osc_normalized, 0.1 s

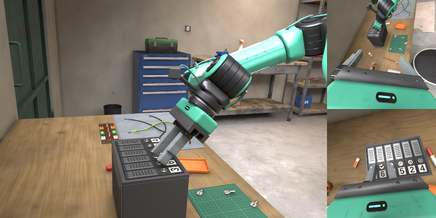R 710 -105 180, 63 -12 -77, -18 -98 1, 30. L 561 211 361, 27 -76 -59, -91 0 -42, 110. Camera 935 330 422, -44 -85 -28, -89 45 4

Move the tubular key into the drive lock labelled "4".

[0.002, 0.006, 0.000, 0.000, 0.000, 0.000, 1.00, 0.000, 0.000, 0.000, 0.000, 0.000, 0.000, -1.00]
